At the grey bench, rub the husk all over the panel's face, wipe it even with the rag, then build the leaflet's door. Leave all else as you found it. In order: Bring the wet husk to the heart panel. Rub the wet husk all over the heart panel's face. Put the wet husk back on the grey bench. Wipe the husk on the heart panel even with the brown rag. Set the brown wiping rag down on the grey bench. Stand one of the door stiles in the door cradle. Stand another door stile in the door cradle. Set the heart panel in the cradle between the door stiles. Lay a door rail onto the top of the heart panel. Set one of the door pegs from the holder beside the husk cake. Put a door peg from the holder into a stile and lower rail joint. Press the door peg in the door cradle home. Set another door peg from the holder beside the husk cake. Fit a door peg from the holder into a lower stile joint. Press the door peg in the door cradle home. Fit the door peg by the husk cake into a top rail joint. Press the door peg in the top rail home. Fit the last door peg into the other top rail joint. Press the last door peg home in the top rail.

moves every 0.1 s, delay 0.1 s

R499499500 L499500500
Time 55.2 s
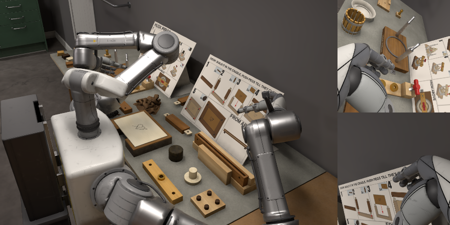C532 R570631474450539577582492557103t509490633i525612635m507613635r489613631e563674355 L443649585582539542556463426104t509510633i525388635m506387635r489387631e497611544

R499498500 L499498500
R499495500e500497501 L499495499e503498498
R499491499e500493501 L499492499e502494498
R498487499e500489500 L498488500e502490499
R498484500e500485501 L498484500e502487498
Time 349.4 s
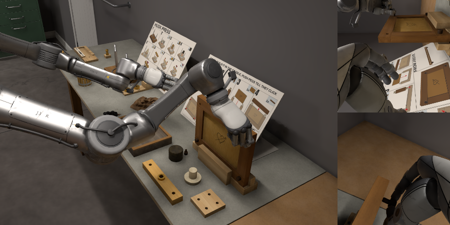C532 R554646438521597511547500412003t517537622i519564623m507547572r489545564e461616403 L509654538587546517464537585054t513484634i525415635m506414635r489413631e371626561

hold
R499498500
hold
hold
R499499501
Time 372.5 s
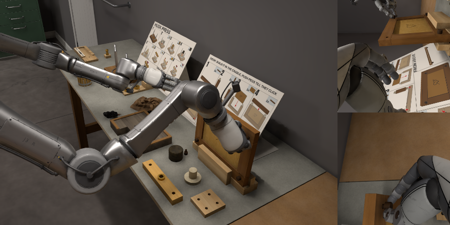C532 R557643439547559566534557425003t516536634i518563636m507548568r489547560e449635397 L509654538587546517464537585054t513484634i525415635m506414635r489413631e371626561

Rt500499500
Rt500499500i500500499
Rt500498500i500502500
Rt499495500i499506500m500500502r500499502
Ri498506500m500499505r500498505
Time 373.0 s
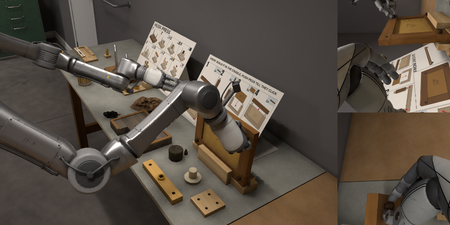C532 R557643439547559566534557425008t516533634i518566636m507548568r489547561e449635397 L509654538587546517464537585054t513484634i525415635m506414635r489413631e371626561

Rm500499504r500499506
Ri499501499m499499507r500499506
R495498498m499500505r500499505
R491497496i500499500m500501504r500498504
R488496494m500500502
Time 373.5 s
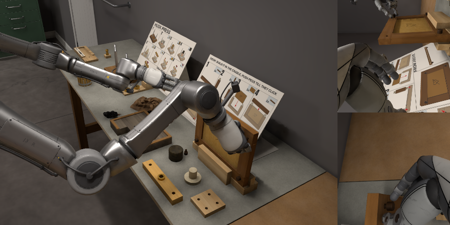C532 R556643438547559566533557425013t515530634i516570635m507547577r489544570e448636396 L509654538587546517464537585054t513484634i525415635m506414635r489413631e371626561

R488495494t500501500m500500502
R488495496m500500502
R490494500t500502500m500500502
R491493505m500500502
R492491509
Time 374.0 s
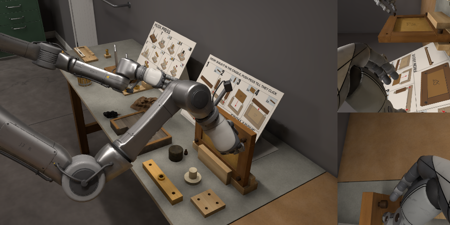C532 R551641437547559566534557425010t515531634i516570636m507547580r489543571e446639394 L509654538587546517464537585054t513484634i525415635m506414635r489413631e371626561

R494493508
hold
hold
hold
R501499501
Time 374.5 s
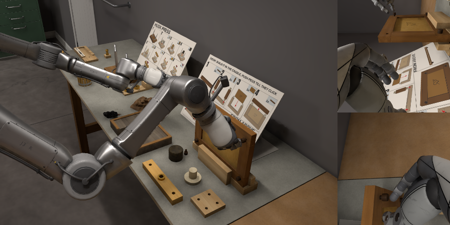C532 R550639439547559566534557425010t515532634i517570635m507547580r489543571e446639395 L509654538587546517464537585054t513484634i525415635m506414635r489413631e371626561

R503499502
R505498504
R506498505
R506499505
R506499505
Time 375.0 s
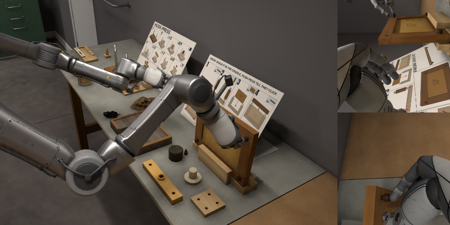C532 R553639441547559566534557425010t515532634i517570635m507547580r489543571e447637397 L509654538587546517464537585054t513484634i525415635m506414635r489413631e371626561

R505498506
R506499507
R508500508
R509501509
R509501509i501498500
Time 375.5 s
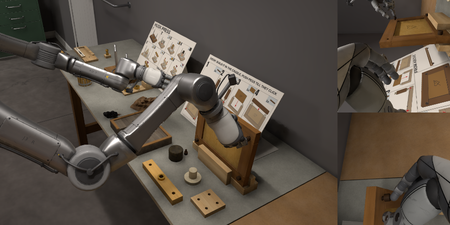C532 R555639441547560565532557424011t515532634i516571635m507547580r489543571e449635400 L508653537587546517464537585054t513484634i525415635m506414635r489413631e371626561

Ri501497500
hold
hold
R507500509i501497500
Ri501496500
R507499510
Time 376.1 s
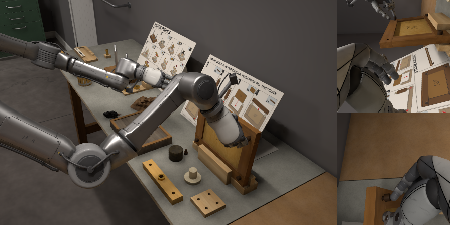C532 R555639442547561564531556424011t515532634i516572636m507547580r489543571e450634400 L508654537587546517464537585054t513484634i525415635m506414635r489413631e372626560

hold
R507499510i501494499
hold
R507500510i502492498
hold
Ri502491498
R507499510i502490498
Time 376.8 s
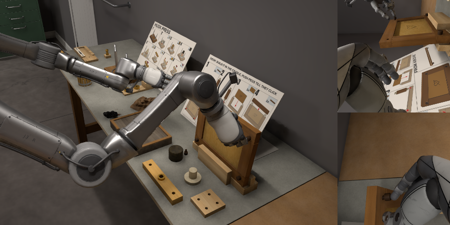C532 R555639442547561564531556423012t515532634i516573635m507547580r489543571e450634401 L508654537587546517464537585054t513484634i525415635m506414635r489413631e372626561

hold
Ri502489498
hold
R507499511i502488498
R507498511
R507498512i503487498
hold
R505498510
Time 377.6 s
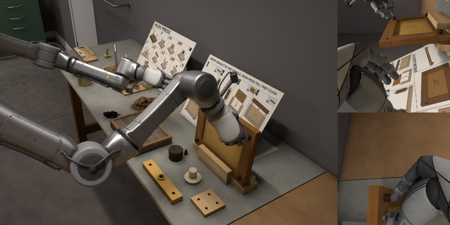C532 R555639443547561564531556423010t515532634i516570636m507547580r489543571e450634401 L509654538587546517464537585054t513484634i525415635m506414635r489413631e371626561

Ri502489498
hold
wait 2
R500499505e499502495
R496500501i503488497e496505491
R493500498
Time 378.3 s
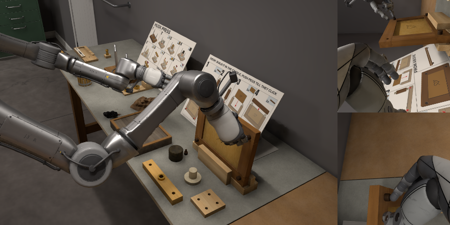C532 R555639442547561564532556424010t515532634i516569636m507547580r489543571e450635399 L509654538587546517463537585054t513484634i525415635m506414635r489413631e371626561

R489498497i502491497
R487496496i501496498
R485495493i498507501
R483493492i498510502
R483492493i498509502
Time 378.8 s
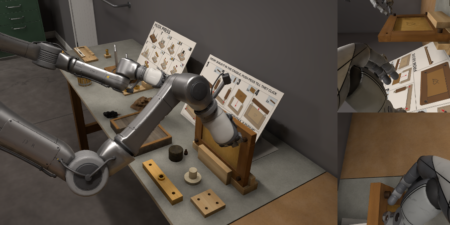C532 R549638440547559566534557425007t515532634i518563634m507547580r489543571e446639395 L509654538587546517463537585054t513484634i525415635m506414635r489413631e371626561

R489494497
R495497499
hold
hold
hold
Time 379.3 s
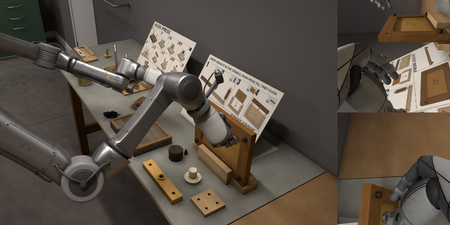C532 R546636438547559566534557425010t515532634i517569635m507547580r489543571e445640394 L509654538587546517464537585054t513484634i525415635m506414635r489413631e371626561

Lt499503501i499496501m500506498r500502500
Lt498511502i497487502m499520488r499517494
Lt497519501i494482501m499533469r499534477
Lt497521498i494482498m501531455r500539452
Lt498514497i495487497m501515463r501523450
Lm501503481r501508471
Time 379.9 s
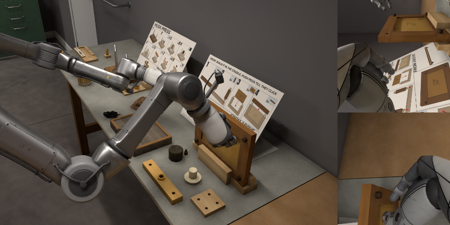C532 R546636438547559566534557425010t515532634i517569635m507547580r489543571e445640394 L509654538587546517464537585067t509506634i519393636m506452594r488455593e371626561

Lm501501491r501501491
Lm500501496r500499496
R495500502501499499500t500498500i500502500 L497500497500499501500t501496501i500502501
R479505507503494499500 L488505483498494506500t501493501i499505501
R462510512505488498500e476523488 L477509467496489513500t501490501i499508501
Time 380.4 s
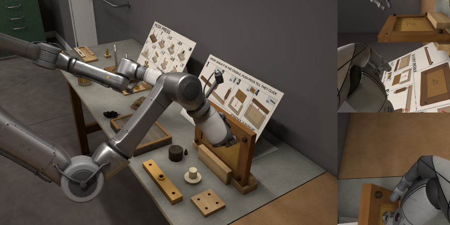C532 R544637439546558567535557426011t515531634i517570635m507547580r489543571e442643393 L508655537586548518461537585070t509507634i517390635m507453580r489456572e369628561

R453512513506485497500e470527485 L472510459495488518500t502490500i500508500
R451512514507485497500e467526486 L472510459496492520500t501491500i500505499
R453513515507485498500 L474511460497497523500t501491499i500504498
R454514516507484498500 L475512462497502525500t502490500i500505499
R453514517507484498500 L475513464498507527500t502490500i500507500
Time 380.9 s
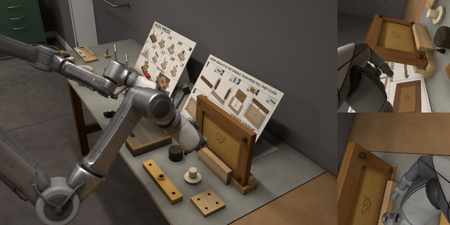C532 R520644447529548583555563445013t515530634i517571635m507547580r489543571e424656386 L494662515561576524439524576048t512492634i516403635m507453580r489456572e372623563

R452514516507484498500 L474513464498511527500t502490500i500509500e534444503
R453513515507485497500 L475511466499514526500t502490500i500510500e535443495
R453513515507485497500 L478509470499516523500t501492500i500511500e535447487
R453513516507484498500 L487504482499511514500t501493500i500511500e522465489
R453514517507484498500 L495499494t501494500i500511500
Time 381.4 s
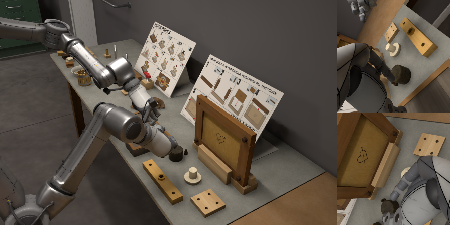C532 R497650455509538592569565467013t515530634i517571635m507547580r489543571e408664381 L482670498529595515450502587028t514478634i516416636m507453580r489456572e385601562

R453514517507484498500 L498498500499501502500t501493500i500511500
R453513517507484497500 Lt501497500i500506500
R453513516507484497500 Lt500498500i500505500
R456513515507486498500 L499499500t501497500
R472508509504491499500 Lt500494499i501509498m500500499r500500499
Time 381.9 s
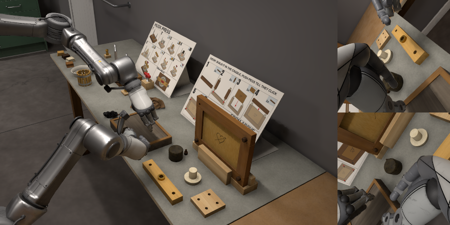C532 R471658463484526595577564496013t515530634i517571635m507547580r489543571e390669375 L480670497525596513453500589014t515471634i517429636m507453580r489456572e388597560

R489502503 Lt500501500i500501500m501500500
Lt500501500i499500500m500500501
Lt500501501i499496501m500500501
R499499501 Lr500500501 B501499500
B507494500
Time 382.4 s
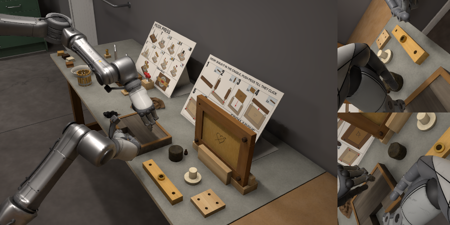C532 R464660466476523594577563504013t515530634i517571635m507547580r489543571e386669373 L481670496524596513453500588010t515469634i516432636m507453581r489456571e388597560

B518484500
B529475500
B536469500
B536468499
B531473499
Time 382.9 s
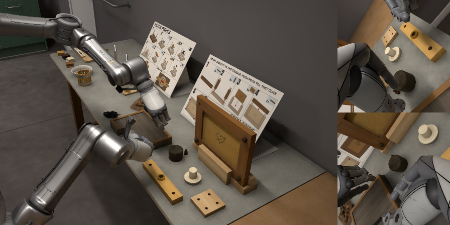C532 R481660463476523594577563504013t515530634i517571635m507547580r489543571e406669370 L498671494524596512453500588010t515468635i516431636m507453581r489456572e408597556

B521482500
hold
hold
hold
hold
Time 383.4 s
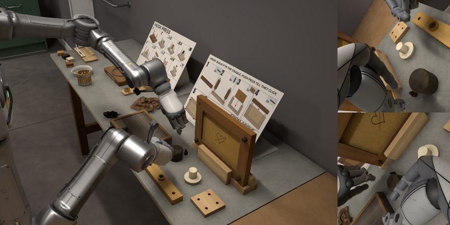C532 R489659461476523594578563504013t515530634i517571635m507547580r489543571e412669369 L506669492525596513453501589010t515468635i516431636m507453581r489456572e414597556

hold
hold
hold
hold
hold
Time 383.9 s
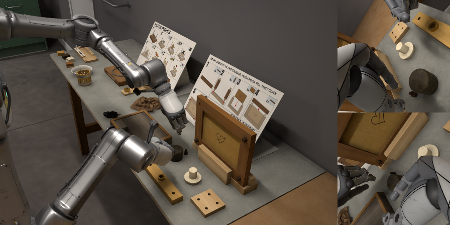C532 R490660461476523594577563504013t515530634i517571635m507547580r489543571e412669369 L507670491524596513454500589010t515468635i516431636m507453581r489456572e414597555

hold
L506508497
L512517493
L514520491
L513519493
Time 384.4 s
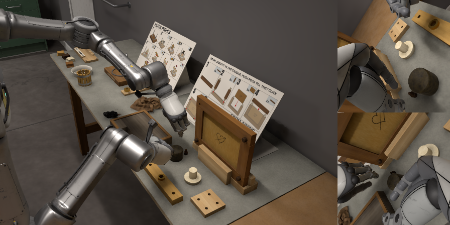C532 R490660461476523594577563504013t515530634i517571635m507547580r489543571e412669369 L510674490524596512454500589010t515468635i516431636m507453581r489456572e416600552

L510518494
L507516496
L504514498
L502513499
L501512499
